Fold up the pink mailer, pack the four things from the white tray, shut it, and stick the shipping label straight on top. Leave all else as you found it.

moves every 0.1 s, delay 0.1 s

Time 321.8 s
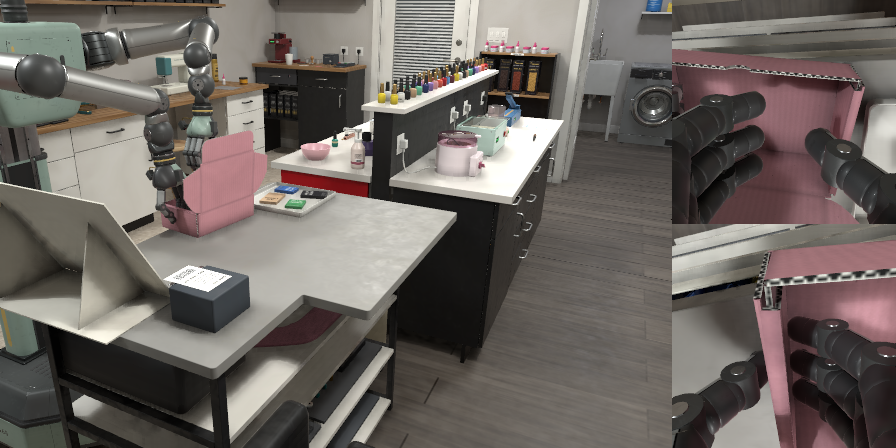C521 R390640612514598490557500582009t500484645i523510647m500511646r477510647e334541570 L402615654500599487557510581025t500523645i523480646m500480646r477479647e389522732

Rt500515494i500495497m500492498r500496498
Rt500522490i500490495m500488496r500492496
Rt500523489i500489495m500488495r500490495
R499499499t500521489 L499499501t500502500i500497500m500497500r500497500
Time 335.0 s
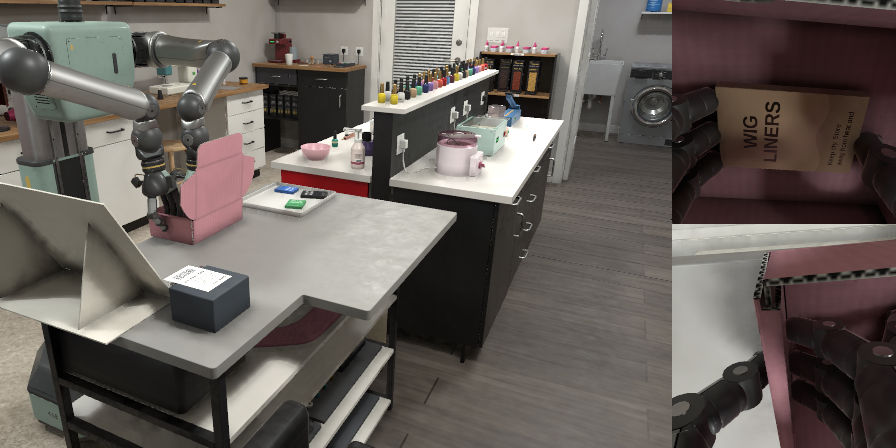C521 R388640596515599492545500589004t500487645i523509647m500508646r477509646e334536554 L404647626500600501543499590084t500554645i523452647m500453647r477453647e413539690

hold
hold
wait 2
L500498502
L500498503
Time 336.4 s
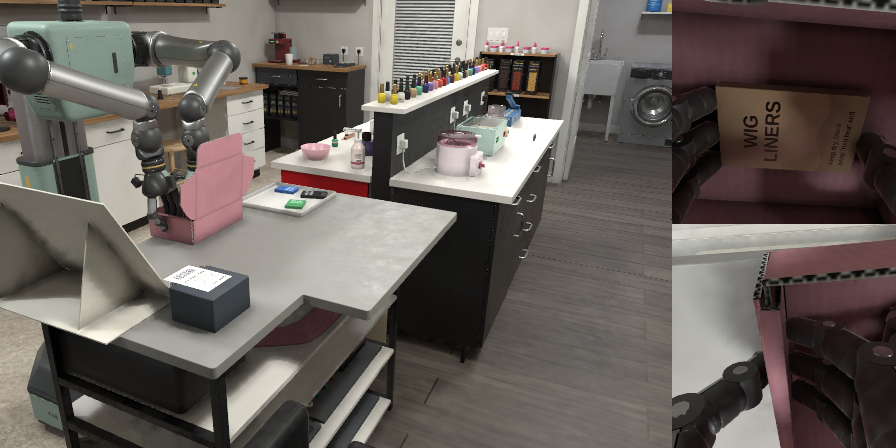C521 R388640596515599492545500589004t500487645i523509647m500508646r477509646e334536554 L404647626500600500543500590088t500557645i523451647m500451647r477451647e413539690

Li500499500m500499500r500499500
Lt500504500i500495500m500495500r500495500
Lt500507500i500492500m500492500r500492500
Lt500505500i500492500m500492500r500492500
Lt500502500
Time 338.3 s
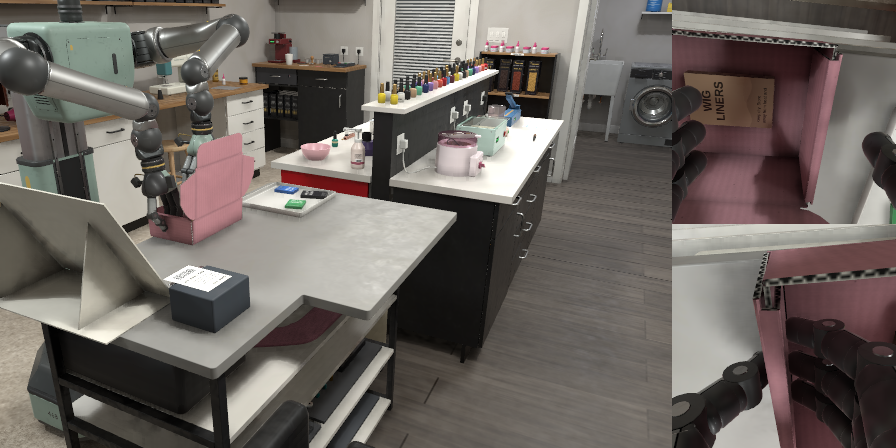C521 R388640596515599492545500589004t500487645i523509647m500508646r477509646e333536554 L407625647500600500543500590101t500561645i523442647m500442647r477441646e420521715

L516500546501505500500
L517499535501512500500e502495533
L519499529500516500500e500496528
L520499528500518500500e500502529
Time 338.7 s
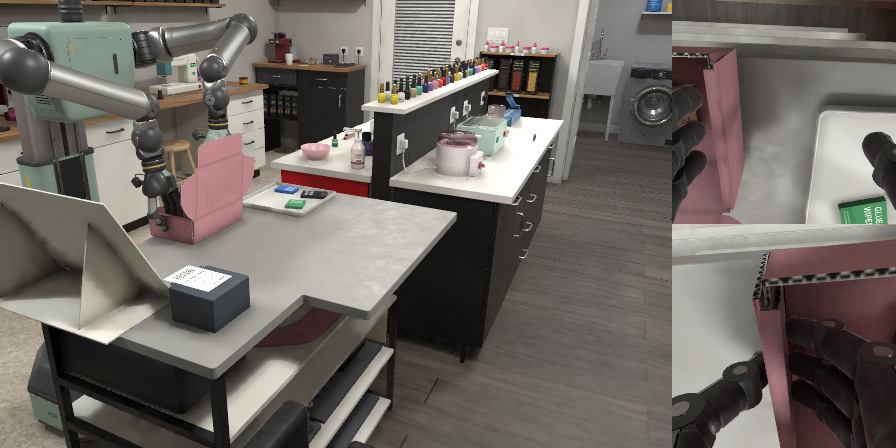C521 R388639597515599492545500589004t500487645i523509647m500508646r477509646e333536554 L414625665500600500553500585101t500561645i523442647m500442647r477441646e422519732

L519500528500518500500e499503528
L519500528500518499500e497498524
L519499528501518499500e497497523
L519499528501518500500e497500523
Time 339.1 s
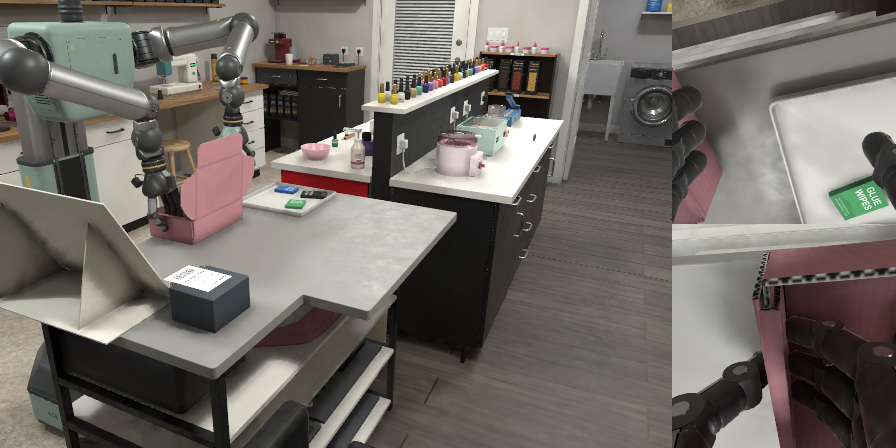C521 R388640597515599492545500589004t500487645i523509647m500508646r477509646e333536554 L423625677500600500574500567101t500561645i523442647m500442647r477441646e421519744

L519499527500517500500e496500522
L519499527500518499500e495499520
L519499527500518499500e494497518
L519499523500518500500
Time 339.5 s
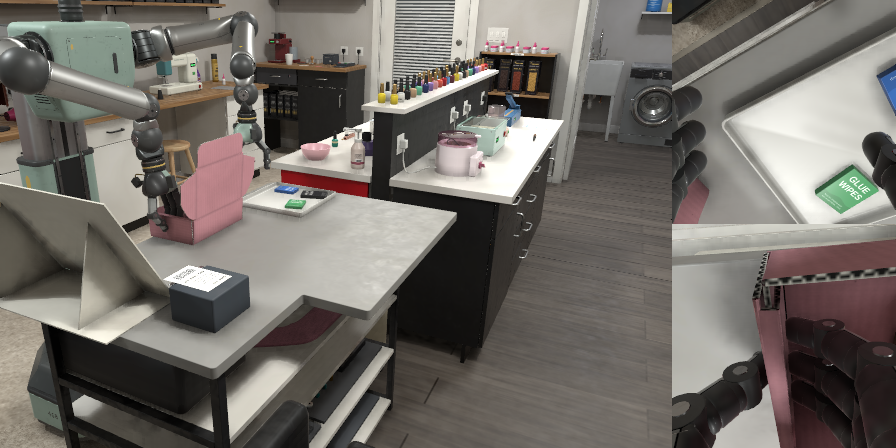C521 R388640597515599492545500589004t500487645i523509647m500508646r477509646e333536554 L432625689500600500590500545101t500561645i523442647m500442647r477441646e418518754

L520499519500518500500
L521498515500518499500e499504506
L521499513501518499500
L520499512501518500500
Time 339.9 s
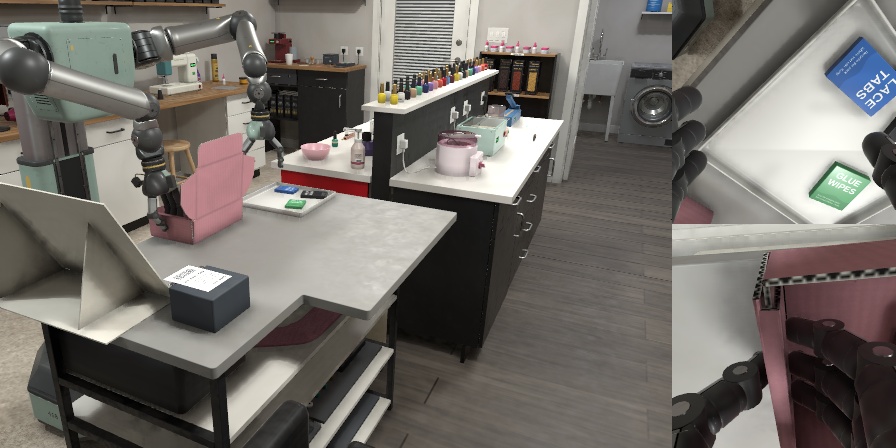C521 R388640597515599492545500589004t500487645i523509647m500508646r477509646e333536554 L442625697500600500599500516101t500561645i523442647m500442647r477441646e417519759

L521498512500518500500e501507501
L521499512500517499500e501509503
L520499513500518499500
L520499513500518499500
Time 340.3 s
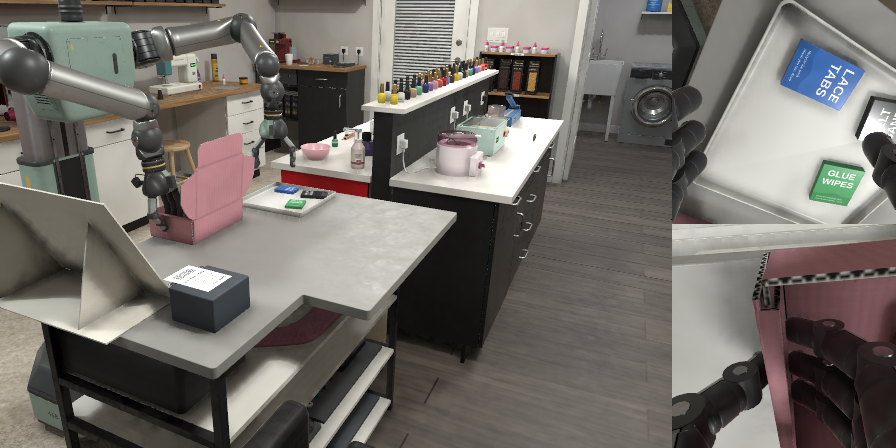C521 R388640597515599492545500589004t500487645i523509647m500508646r477509646e333536554 L452625703500600500599500488101t500561645i523442647m500442647r477441646e417521760

L521498512500518499500
L521498511500518500500e502505497
L516499509500514500500e502507498
L506500505e502505497
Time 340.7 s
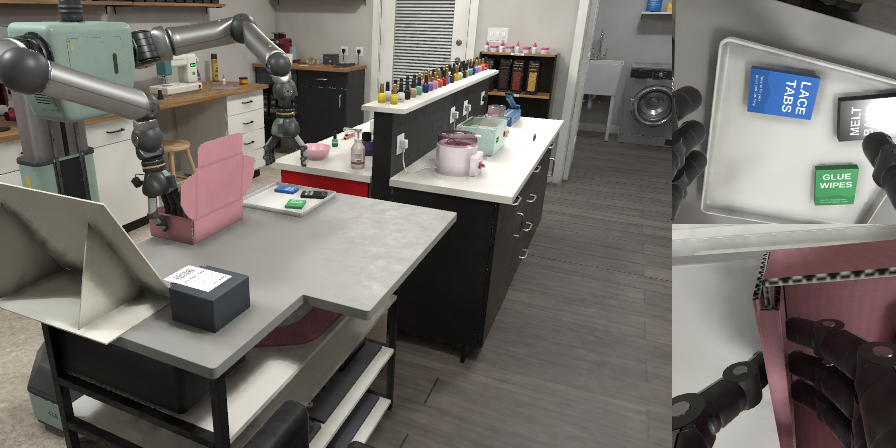C521 R388640597515599492545500589004t500487645i523509647m500508646r477509646e333536554 L461625707499600499593500464101t500561645i523442647m500442647r477441646e417522760

hold
hold
hold
hold
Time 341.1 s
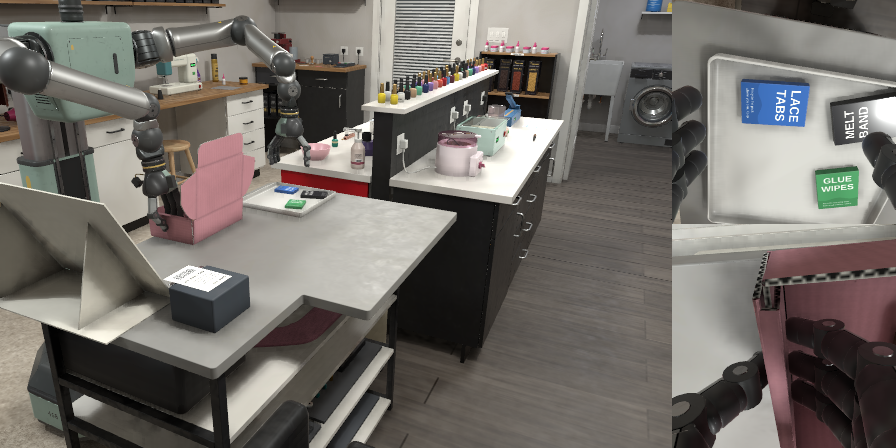C521 R388640597515599492545500589004t500487645i523509647m500508646r477509646e333536554 L461625708500600499593500463101t500561645i523442647m500442647r477441646e417522760

hold
L498499499
hold
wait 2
L496509496t500496500i500502500m500502500r500504500
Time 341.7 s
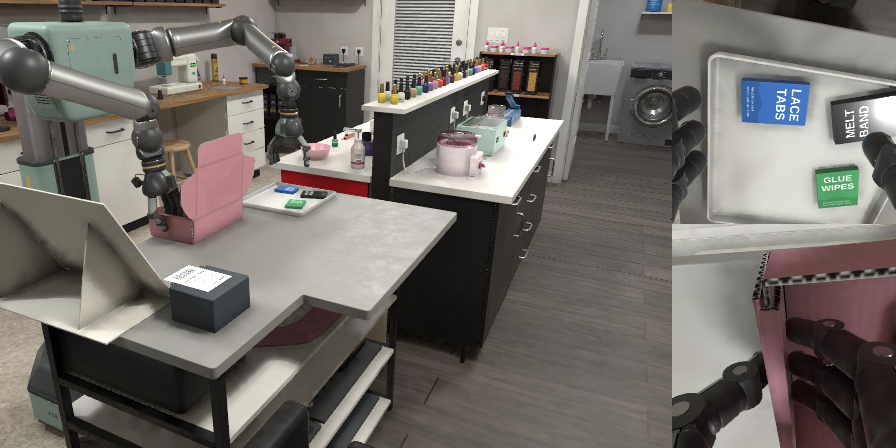C521 R388640597515599492545500589004t500487645i523509647m500508646r477509646e333536554 L461625708500600499593500463101t500561645i523442647m500442647r477441646e417522760

L494519493t500494500i500506500m500505500r500507500
L493523492t500495500i500509500m500509500r500505500
L494522491i500504500m500503500r500505500
L493522492t500498500i500504500m500503500r500505500
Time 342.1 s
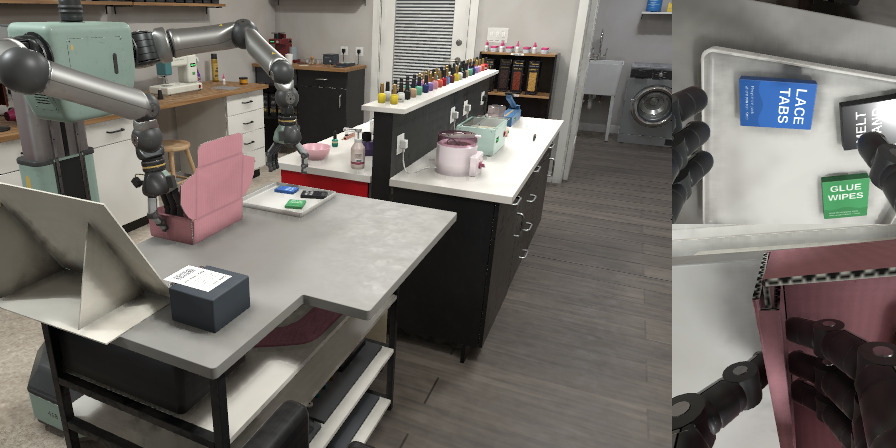C521 R388640597515599492545500589004t500487645i523509647m500508646r477509646e333536554 L459634704500600500593500463090t500556645i523449647m500448647r477447646e419527757

L493521493t500498500i500503500m500503500r500505500
L495519495t500497500
L498517498t500496500
L499516500t500497500i500499500m500499500
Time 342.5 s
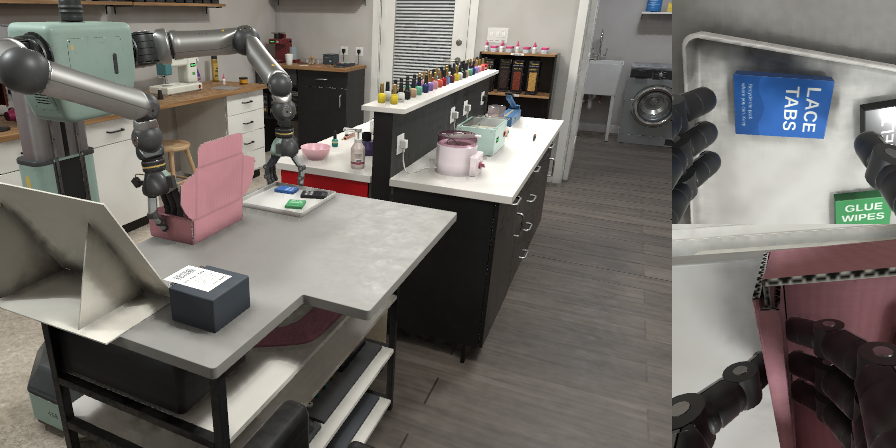C521 R388640597515599492545500589004t500487645i523509647m500508646r477509646e333536554 L457642702500600500593500463086t500554645i523451647m500451647r477451646e420532755

L499515500t500496501i500502500m500501500r500503501
L499509500t500499500i500501500m500500499r500501500
Lt500499500i500500499m500499500
Lt500494500i500503500m500502500r500502500
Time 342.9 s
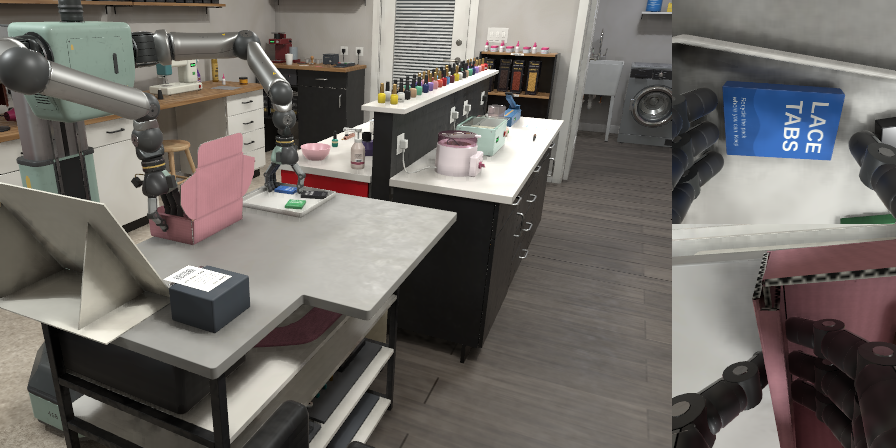C521 R388640597515599492545500589004t500487645i523509647m500508646r477509646e334536554 L457647702499600500593501463083t500551645i523451646m500451647r477453647e421534753

Lt500499500i500501500m500501500r500499500
L499501500500499499500r500498500
L499500500m500501500
Lm500502500
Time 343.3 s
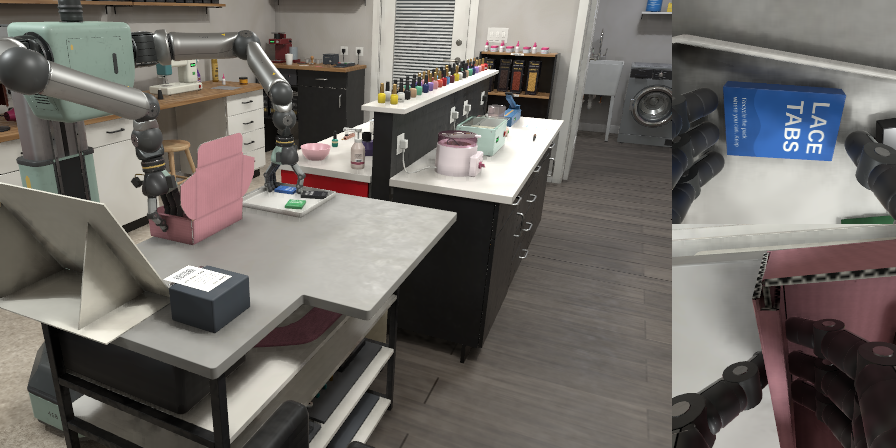C521 R388640597515599492545500589004t500487645i523509647m500508646r477509646e334536554 L457647702499600500593501464082t500550645i523452646m500451646r477452646e421534753

hold
Lr500498500
hold
Li500500501
Lt500499499i500502500m500503500r500501500
Lt500495499i500506500m500506500r500505500
Lt500495500i500505500
Li500506500m500506500r500505500
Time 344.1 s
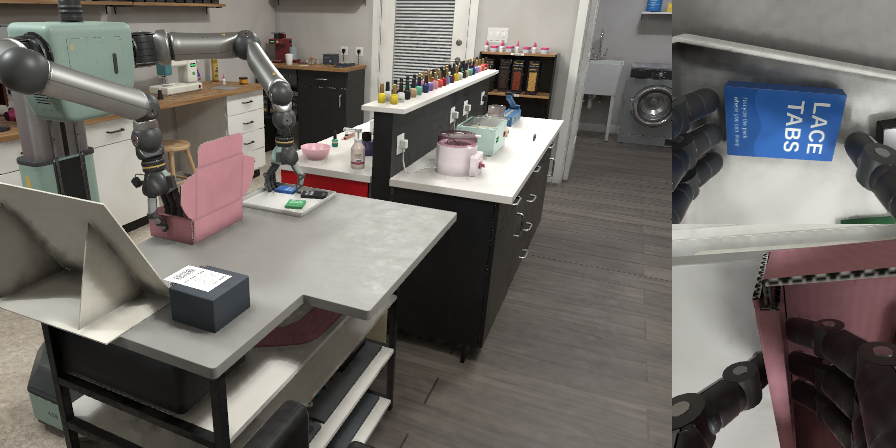C521 R388640597515599492545500589004t500487645i523509647m500508646r477509646e334536554 L457647702499600500593501464075t500547645i523454646m500455646r477454646e421534753

Li500506500m500506500r500505500
Lt500498500r500505500
Lt500498500i500505500m500505500r500505500
Lt500496500i500505501m500505501r500505501
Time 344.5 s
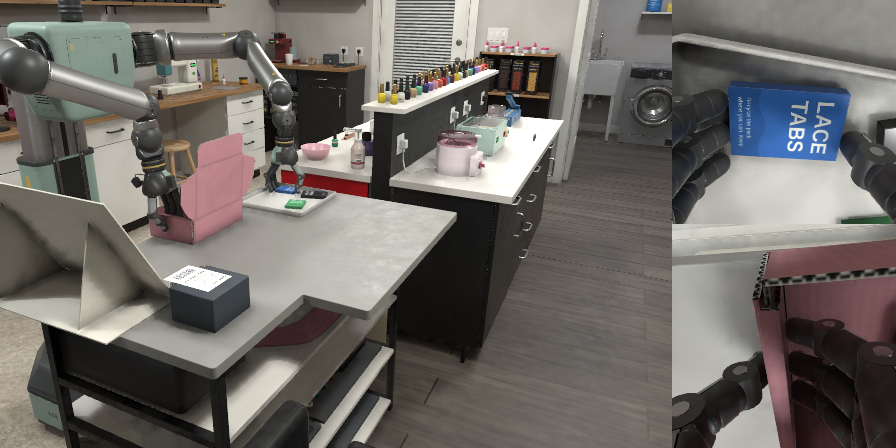C521 R388640597515599492545500589004t500487645i523509647m500508646r477509646e334536554 L457647702499600500593501464068t500545645i523459646m500459647r477460647e421534753

Lt500500499i500505501r500505501
Lt500501500i500505500m500500501r500505500
L500500500t500501500i500501500r500505500
Li500499500r500505500
Lr500505500
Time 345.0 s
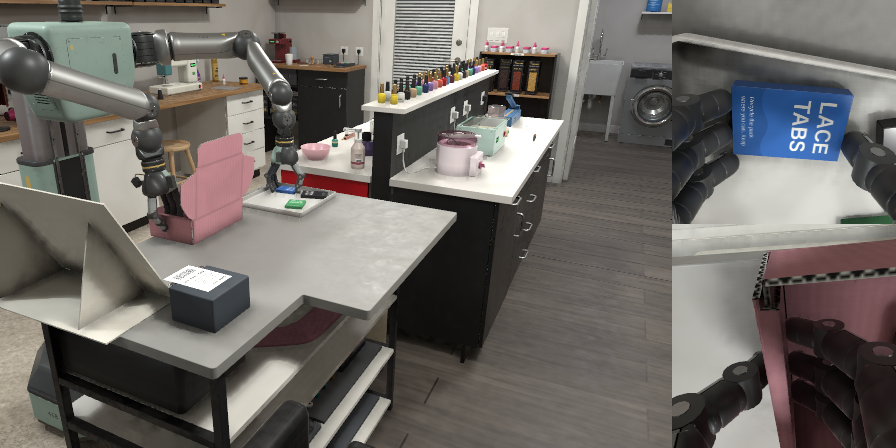C521 R388640597515599492545500589004t500487645i523509647m500508646r477509646e334536554 L457647702499600500593501464070t500546645i523460647m500459647r477464647e421534753

L499499500i500499500r500505500
L499491500r500505500
L498482500r500505500
L493478499500496499500r500505500e498487504
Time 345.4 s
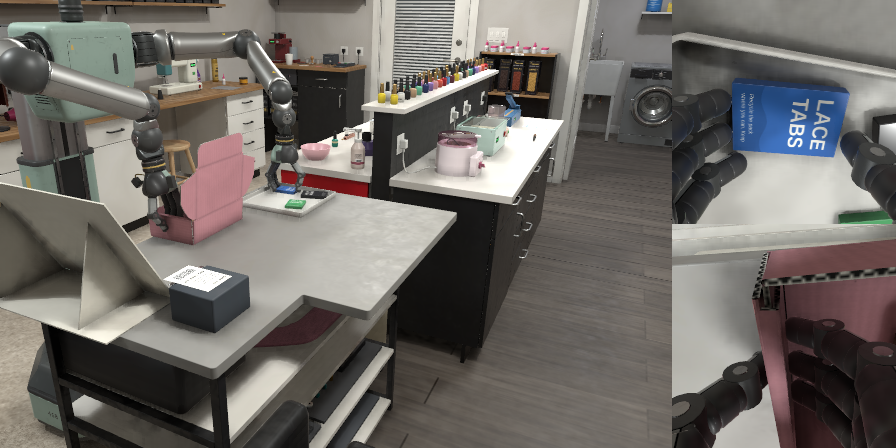C521 R388640597515599492545500589004t500487645i523509647m500508646r477509646e333536554 L457644702500600500593500464069t500546645i523459647m500459647r477470647e420532755

L487479498500490500500r500505500
L481480497500485500500m500500499r500505500
L478481496500483500500r500505500
L476482496500482501500r500505500
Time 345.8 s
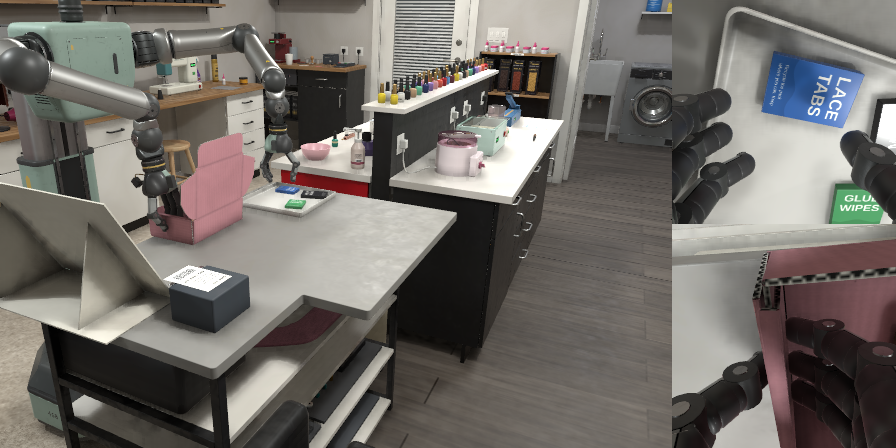C521 R388640597515599492545500589004t500487645i523509647m500508646r477509646e333536554 L450635701501600500599499483069t500546645i523459647m500459647r477476647e419528759

L477483496500482501500r500505500
L477483496500481500500r500505500
L476484493500481500500r500505500
L474488482500482501500r500505500
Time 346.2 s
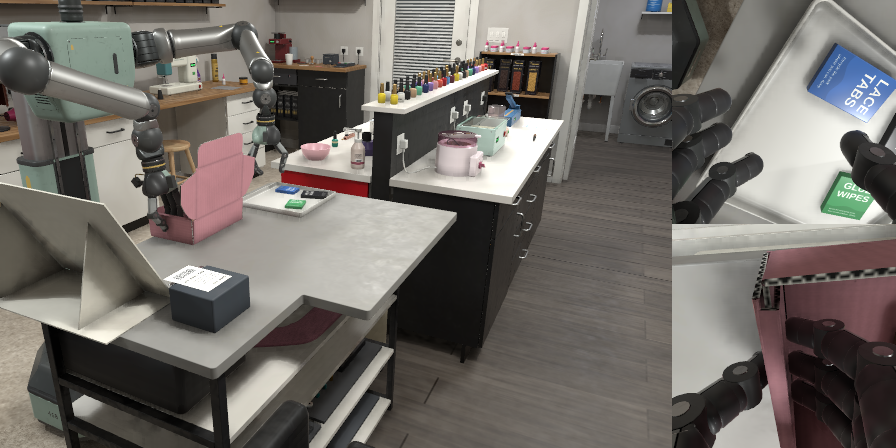C521 R388640597515599492545500589004t500487645i523509647m500508646r477509646e333536554 L440628699501600500599499512069t500546645i523459647m500459646r477481647e417526762

L474494471500482501500r500505500e507496479
L473497464500481500500r500505500
L472497462500481500500r500505500
L471497461500482501500r500506500
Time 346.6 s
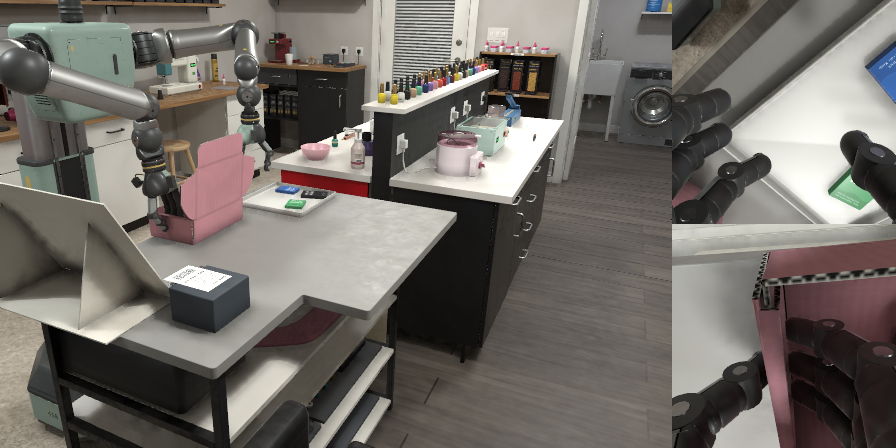C521 R388640596515599492545500589004t500487645i523509647m500508646r477509646e333537554 L428626682501600500591500542069t500546645i523459647m500459646r477487647e420526752

L472498462500482501500r500506500e507496460
L472498462500481500500r500506500e505491458
L473497462500481500500r500506500e503494459
L473498462500481500500t500495500i500503500m500503500r500502499e501500458
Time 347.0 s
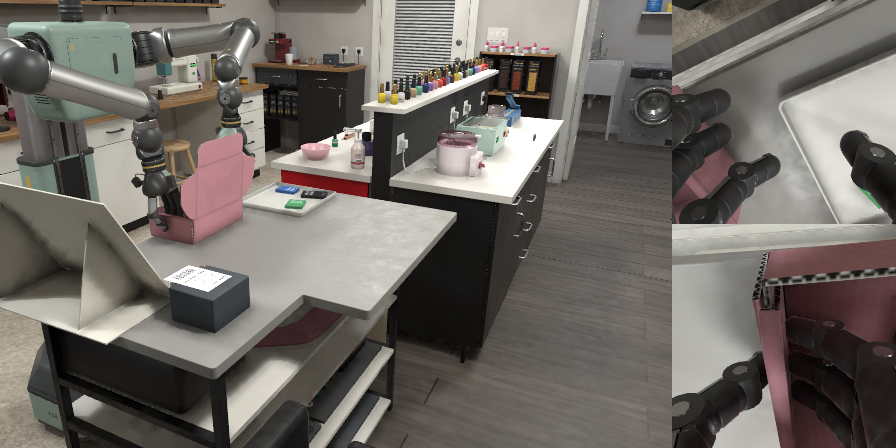C521 R388640597515599492545500589004t500487645i523509647m500508646r477509646e334536554 L417625668500600500578500563069t500546645i523459647m500459646r477493647e423523734

L475499461499482500500t500498500i500501500m500502500r500502499e498499456
L479499456499483500500t500495500i500505500m500505500r500502500e495495452
L484499451499484500500t500495500i500505500m500505500e492498449
L485501448500484500500t500495500i500505500m500505500e490506448
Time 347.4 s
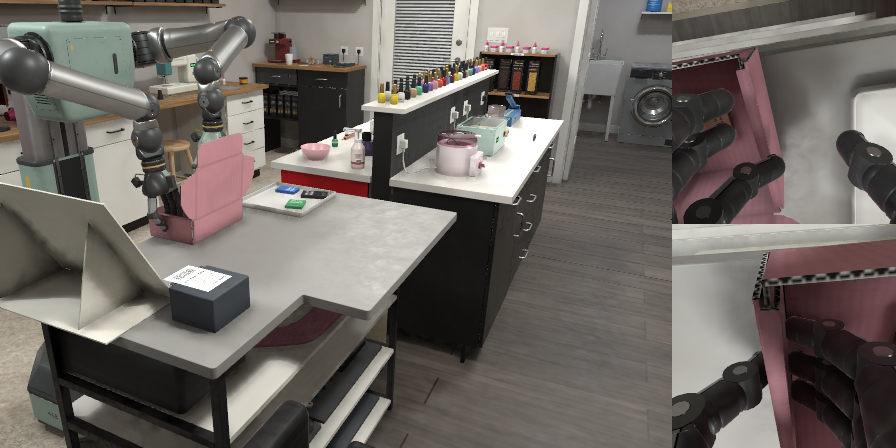C521 R388640596515599492545500589004t500487645i523509647m500508646r477509646e334536554 L408626645500600500557499582060t500541645i523464647m500464646r477496647e421522714

L486503451500485500500t500495500i500505500m500505500e488510452
L490510456499488500500t500495500i500505500m500505500e487514457
L493519464499493500500t500495500i500505500m500505500e487518463
L496530479499497500500t500495500i500505500m500505500e491523475
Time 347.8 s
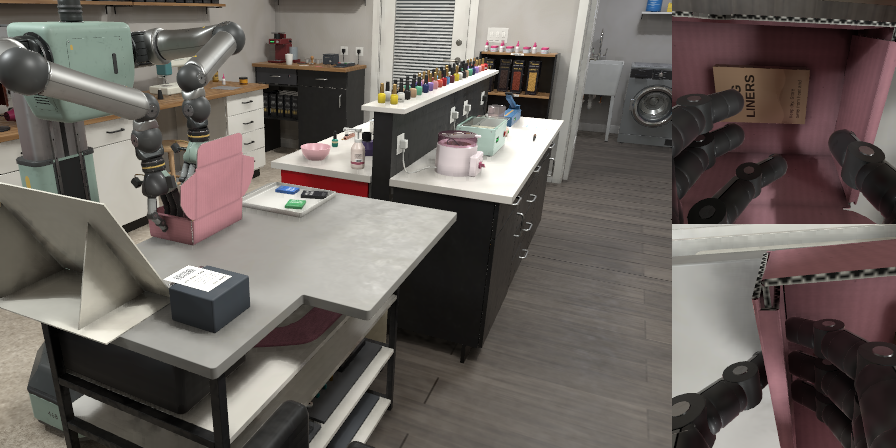C521 R388640596515599492545500589004t500487645i523509647m500508646r477509646e334536554 L404630629500600501544499590051t500537645i523468647m500468646r477496647e415528695

L498537492t500495500i500505500m500505500e495525486
L500531499t500495500i500505500m500505500
L499521500t500495500i500505500m500505500
L499509501t500495500i500505500m500504500
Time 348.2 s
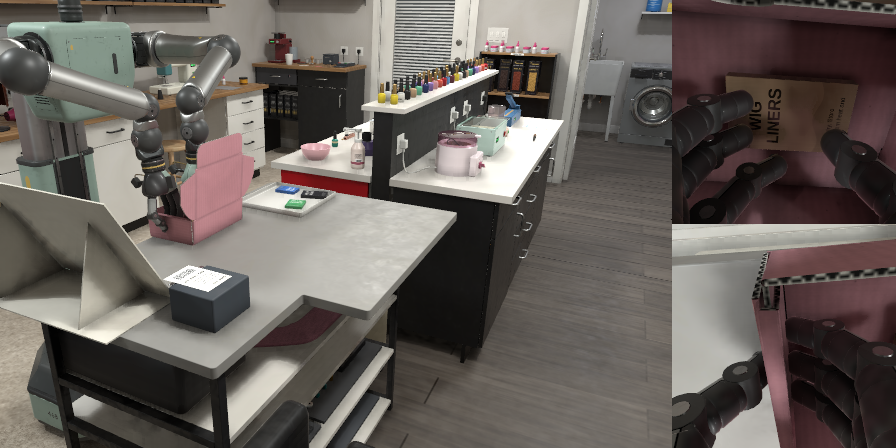C521 R388640596515599492545500589004t500487645i523509647m500508646r477509646e334536554 L403643626500600500543500590040t500532645i523474647m500474646r477496647e413536690

L499502501t500495500i500505500m500504500
Lt500495500i500505500m500504500
Lt500495500i500505500m500504500
Lt500495500i500505500m500504500
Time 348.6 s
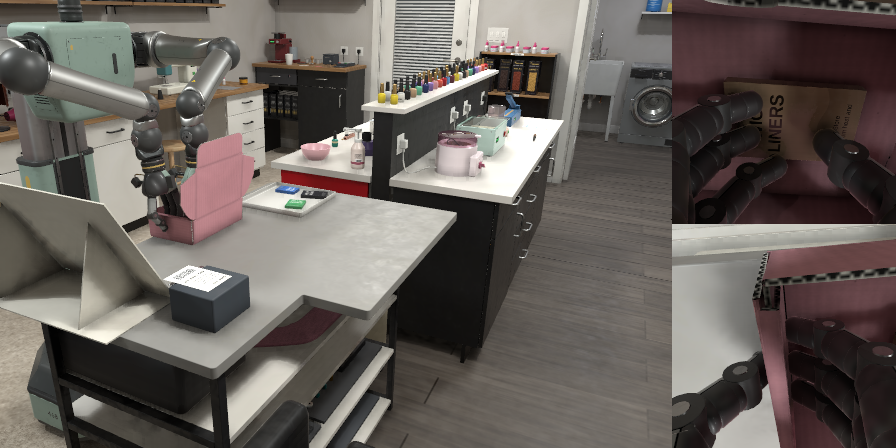C521 R388640596515599492545500589004t500487645i523509647m500508646r477509646e333536554 L403644626500600500543500590029t500526645i523480647m500479646r477496647e413537690

Lt500495500i500505500m500504500
L500499502t500495500i500505500m500504500
L500499503t500495500i500505500m500504500
Lt500495500i500505500m500504500
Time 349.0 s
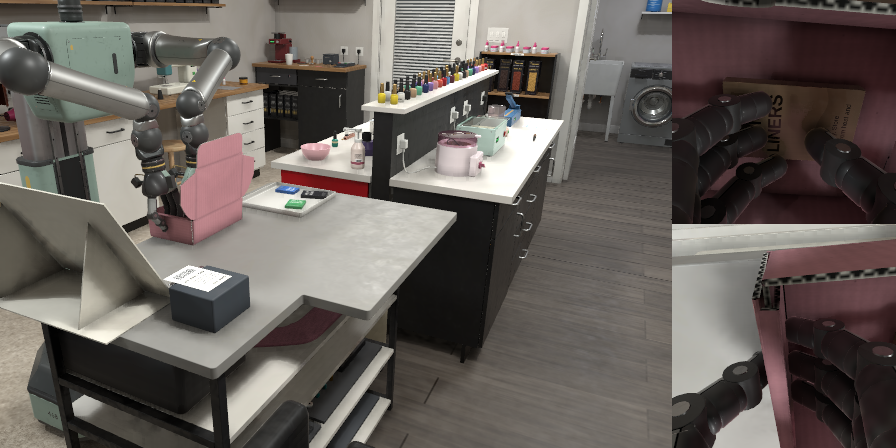C521 R388640596515599492545500589004t500487645i523509647m500508646r477509646e333536554 L403644626500600500543500590020t500521645i523486647m500483646r477496647e413537690

Lt500495500i500506500m500504500
Lt500495500i500506500m500504500
Lt500495500i500506500m500504500
Lt500495500i500506500m500504500
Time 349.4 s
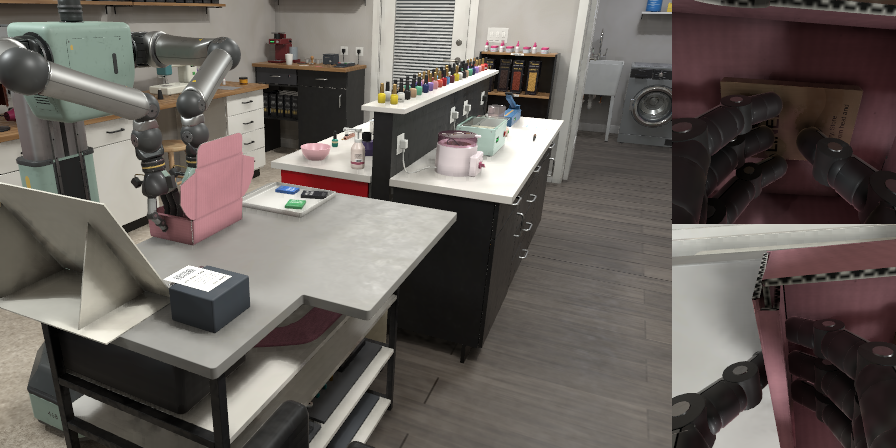C521 R388640596515599492545500589004t500487645i523509647m500508646r477509646e333536554 L403644626500600500543500590010t500515645i523492647m500488646r477496647e414537691

Lt500495500m500504500
L499487502t500501500i500493500m500497500r500489500
L499466504t500506500i500488500m500493500r500487500
L499455512t500510500i500487499m500489500r500484500
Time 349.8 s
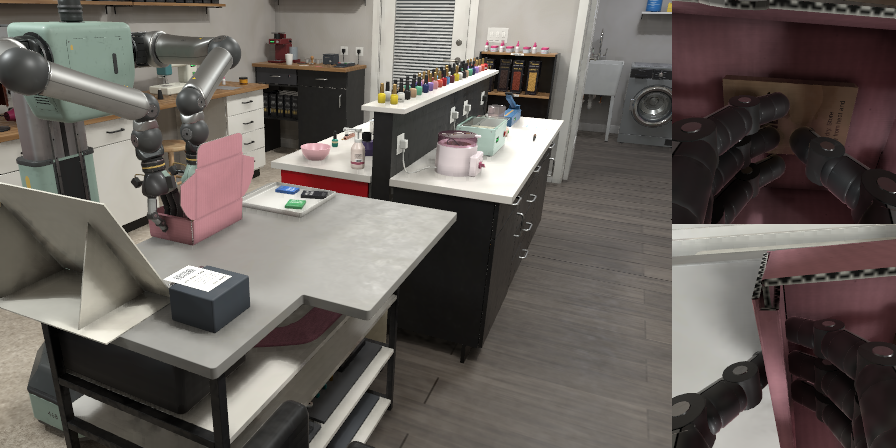C521 R388640596515599492545500589004t500487645i523509647m500508646r477509646e333536554 L403638627500600500543500590010t500514645i523489647m500487646r477490647e414533692

L497459524t500512500i500486500m500488500r500485500
L501471536t500513500i500486500m500488500r500486500e511481533
L508486545t500513500i500486500m500488500r500487500e512487540
L514496551t500513500i500487500m500488500r500488500e512494546
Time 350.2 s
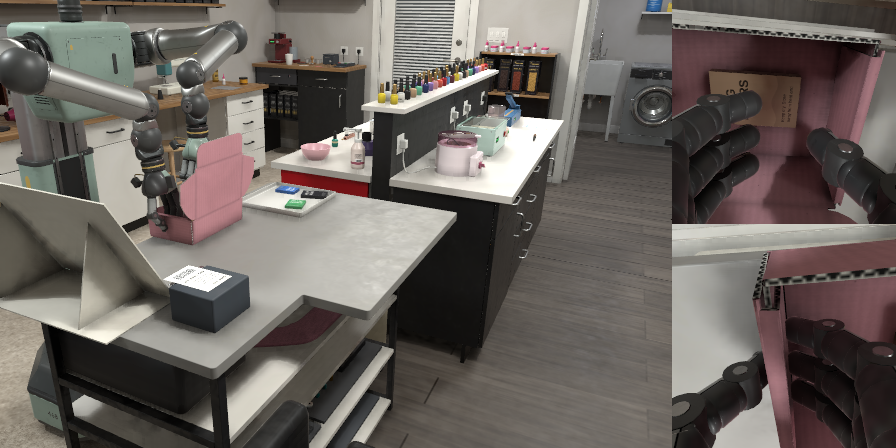C521 R388640596515599492545500589004t500487645i523509647m500508646r477509646e333536554 L405625640501600500543500590036t500528645i523473647m500474646r477473647e419524707

L515500552t500513500i500488500m500488500r500488500e510498548
L516500548501503500500t500513500i500488500m500488500r500488500e507498545
L517499541501508500500t500513500i500488500m500487500r500488500e504497540
L518499535500513500500t500512500i500489500m500488500r500489500e501497534
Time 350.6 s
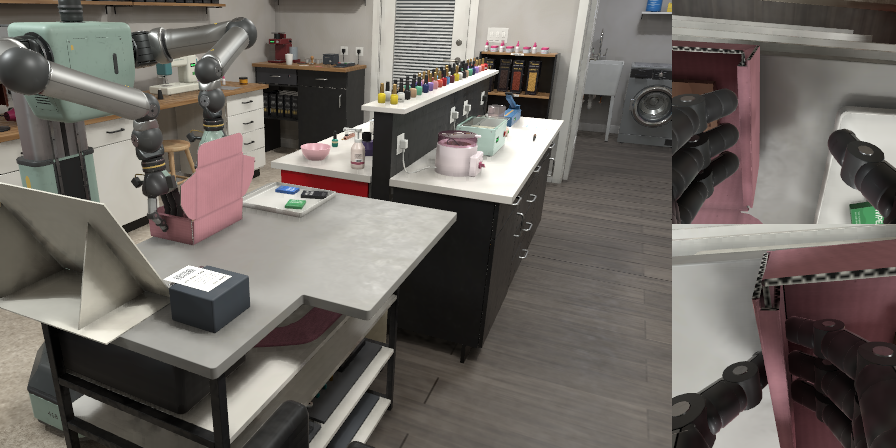C521 R388639597515599492545500589004t500487645i523509647m500508646r477509646e333536554 L413625663500600500550500586068t500543645i523458647m500458647r477458647e422523727

L519499531500516500500m500492500e499497529
L519500529501518500500e499497528
L520499528501518500500e498497525
L520499528500518500500e497498526
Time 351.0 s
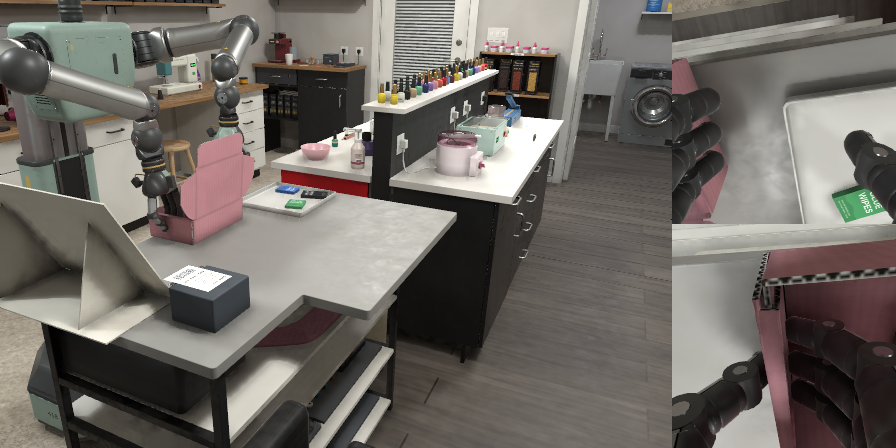C521 R388640596515599492545500589004t500487645i523509647m500508646r477509646e333536554 L422625675500600500571500570080t500549645i523452647m500452647r477453647e422521740

L519500529500518500500e496498524
L520499529500519499500
L519499528500519499500
L520499527501518500500
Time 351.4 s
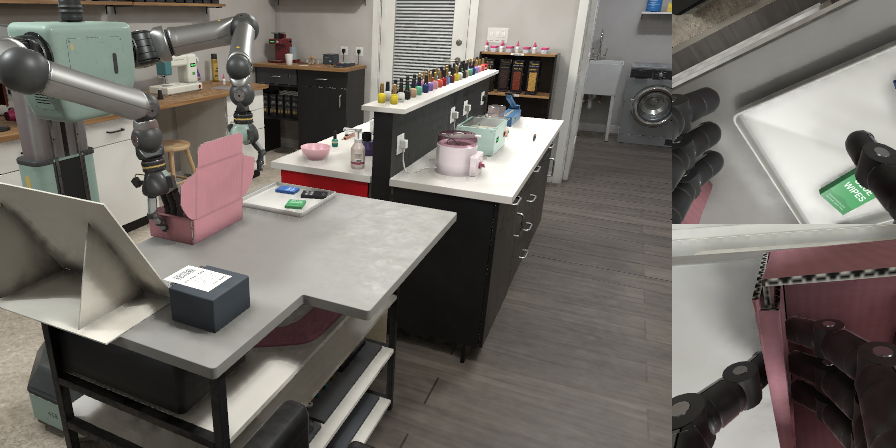C521 R388640597515599492545500589004t500487645i523509647m500508646r477509646e333536554 L430625686500600499586500550080t500550645i523452647m500452647r477452647e419520752

L520499525501518500500
L520499521500519499500
L520499516500519499500
L521499513500518499500
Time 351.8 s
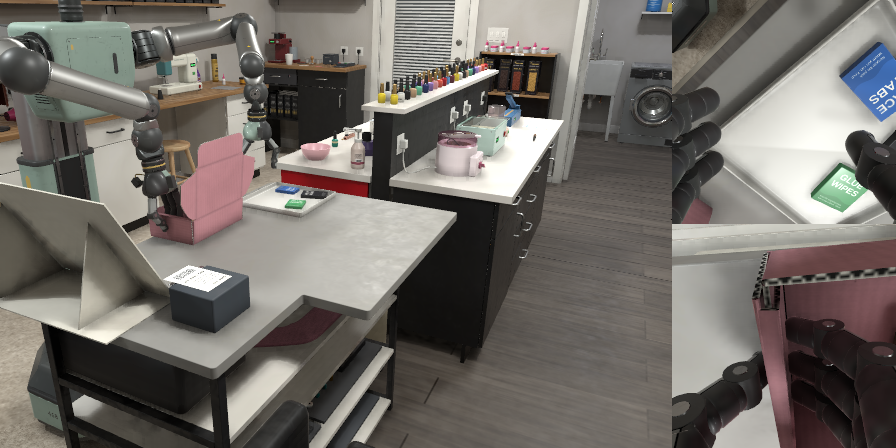C521 R388640597515599492545500589004t500487645i523509647m500508646r477509646e333536554 L439625695500600500597500524080t500550645i523452647m500452647r477452647e418520758

L521499512500518500500
L522498512500519500500
L521498512501518499500
L520499513501518499500e501504499
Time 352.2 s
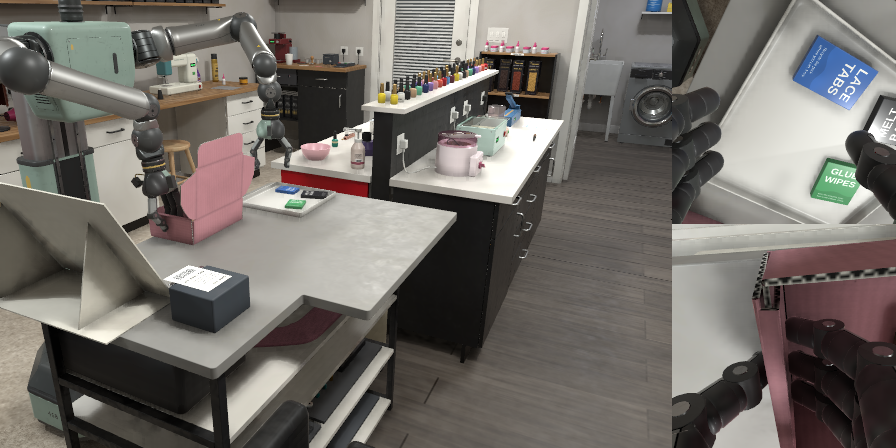C521 R388640597515599492545500589004t500487645i523509647m500508646r477509646e334536554 L449625700500600500600500497080t500550645i523452647m500452647r477452647e417520759

L521499513500519499500
L521499513500518500500
L521498512500519500500e502505497
L516499509500514499500e502508499
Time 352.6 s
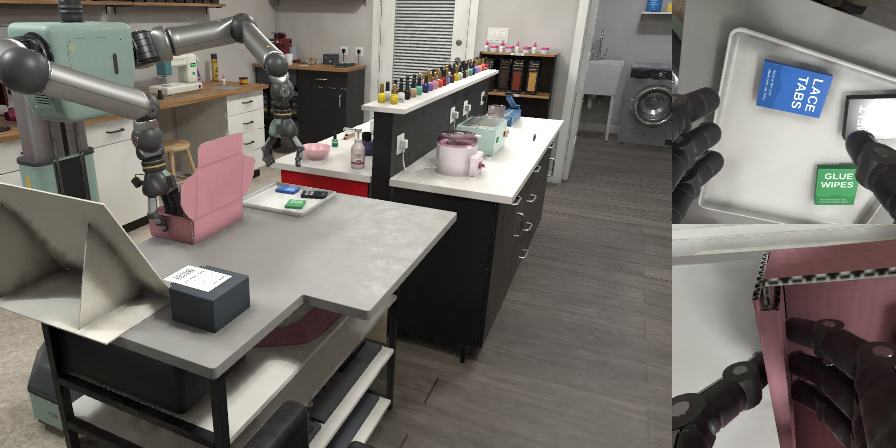C521 R388640597515599492545500589004t500487645i523509647m500508646r477509646e333536554 L459625706499600500594500467080t500550645i523452647m500452647r477452647e417521760

L507499505500507499500
hold
hold
hold
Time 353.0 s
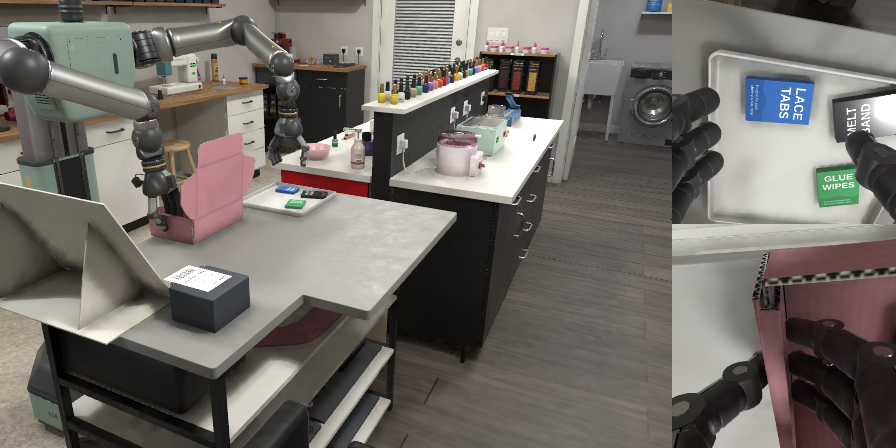C521 R388640597515599492545500589004t500487645i523509647m500508646r477509646e333536554 L460625707500600500593500463080t500550645i523452647m500452647r477452647e417522760

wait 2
L498500498
hold
L498499499
hold
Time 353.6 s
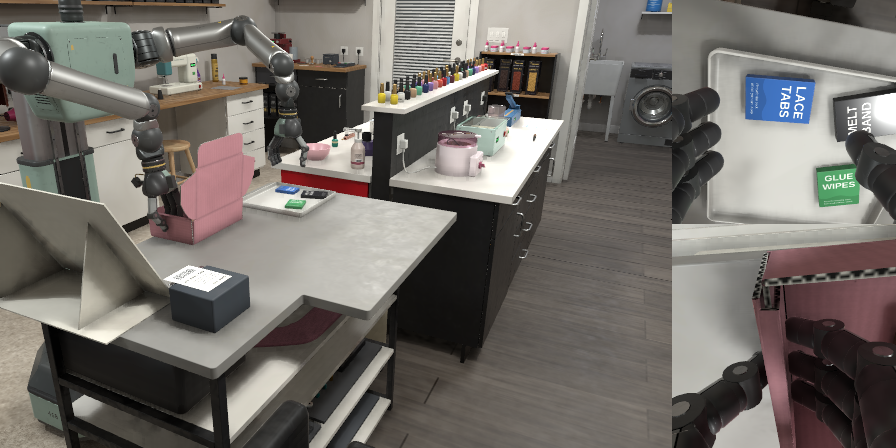C521 R388640597515599492545500589004t500487645i523509647m500508646r477509646e333536554 L460625707500600500593500464080t500550645i523452647m500452647r477452647e417522760

hold
L496515496
L493531491500501500500
L492536489
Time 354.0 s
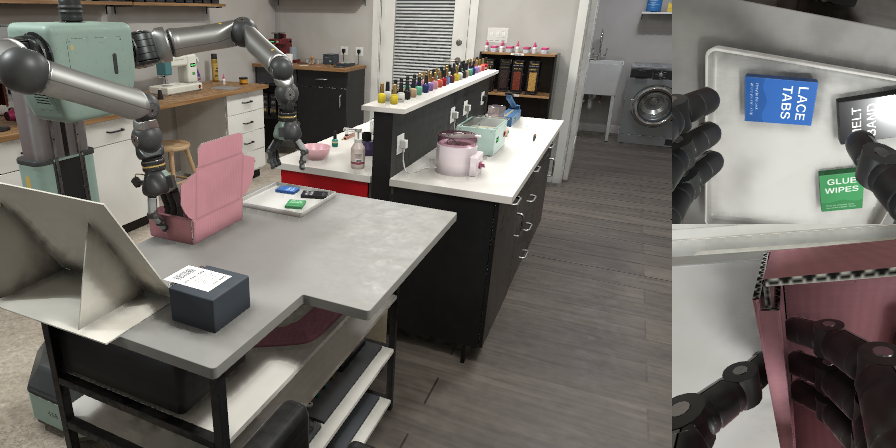C521 R388640597515599492545500589004t500487645i523509647m500508646r477509646e333536554 L459632705500600500593500463080t500550645i523452647m500452647r477452647e419526758

L494533490
L496526494
L498518498
L499514500
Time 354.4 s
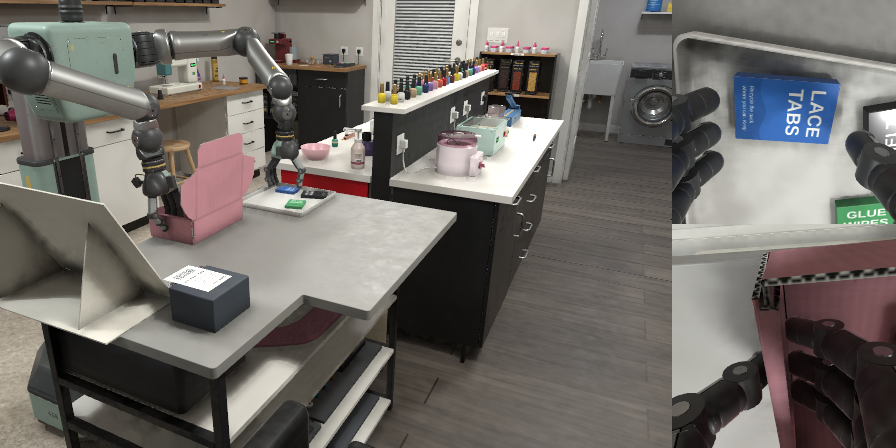C521 R388640597515599492545500589004t500487645i523509647m500508646r477509646e333536554 L457645702500600500593500463080t500550645i523452647m500452647r477452647e420532754

L499514501
L499509500500501500500
Lr500499500
hold
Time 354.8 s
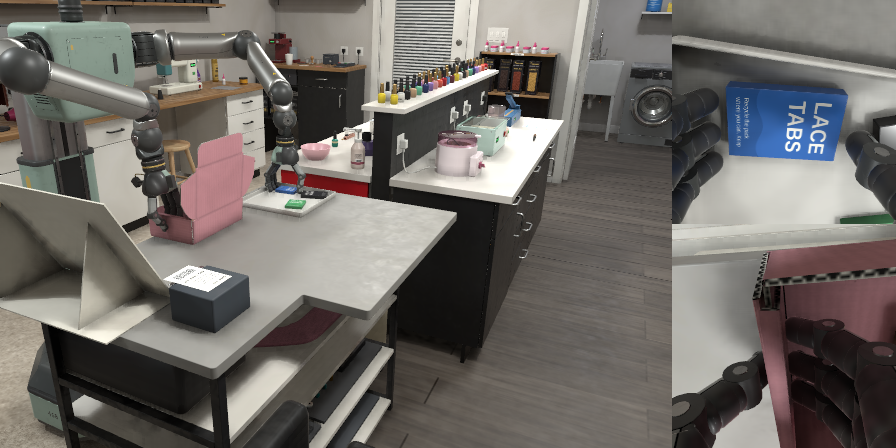C521 R388640597515599492545500589004t500487645i523509647m500508646r477509646e334536554 L457647702499600500592501462080t500550645i523452646m500452647r477452647e421534753

hold
Lt500498500i500502500m500502500r500501500
L498502501t500495499i500505500m500505500r500505500
hold
Li500506500m500505500r500505500
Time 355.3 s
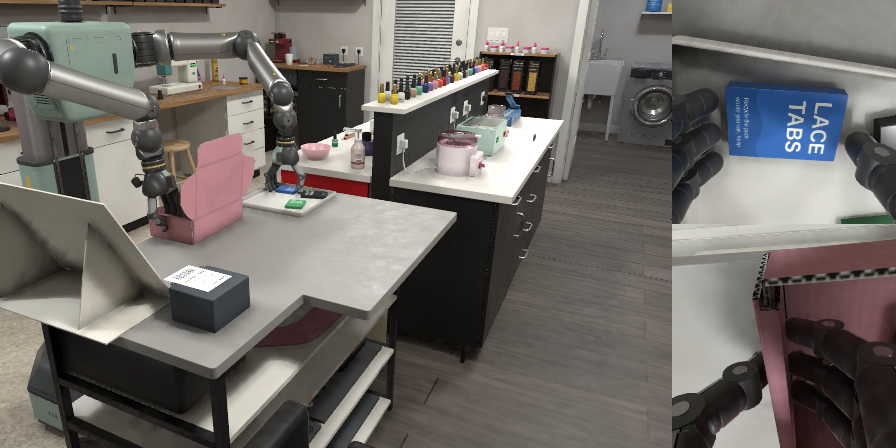C521 R388640597515599492545500589004t500487645i523509647m500508646r477509646e334536554 L457647702499600500592501462076t500547645i523453646m500453646r477454646e421534753

Lt500498500i500506500m500506500r500505500
Lt500498500r500505500
Lt500497500i500506500m500506500r500505500
Lt500495500r500505500
Li500506500m500505500r500505500
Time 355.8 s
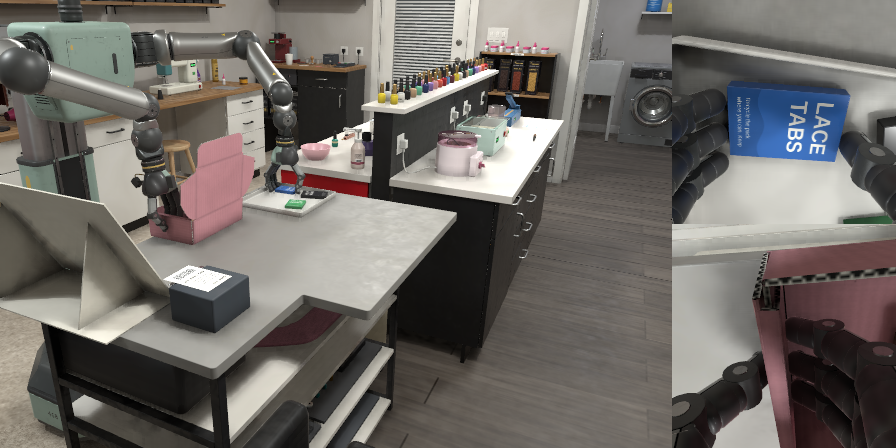C521 R388640597515599492545500589004t500487645i523509647m500508646r477509646e334536554 L457647702499600500592501462068t500543645i523457646m500457646r477458646e421534753

L500501500t500500501i500506501m500505501r500505501
L500496500i500501501m500501501r500505501
L500490500r500505500
L499482500r500505500
L498477500t500500499r500505500
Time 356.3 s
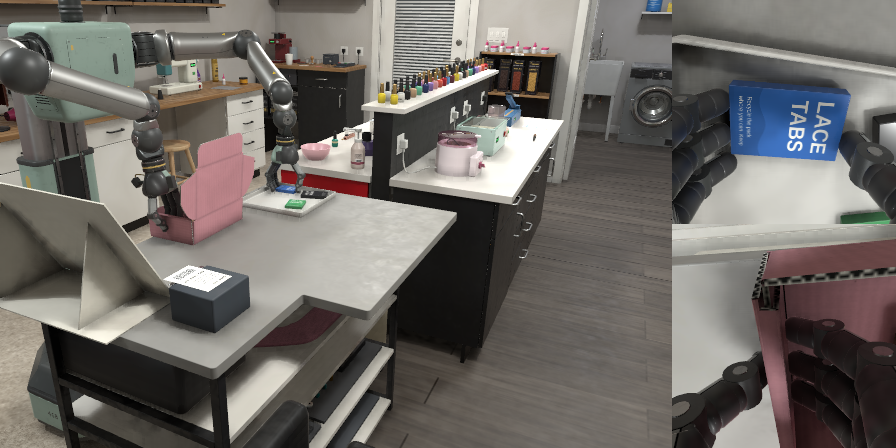C521 R388640597515599492545500589004t500487645i523509647m500508646r477509646e333536554 L458645702500600500593500462069t500545645i523458647m500458647r477463647e420532754

L498483500r500505500
Lr500505500
Lr500505500
Lr500505500
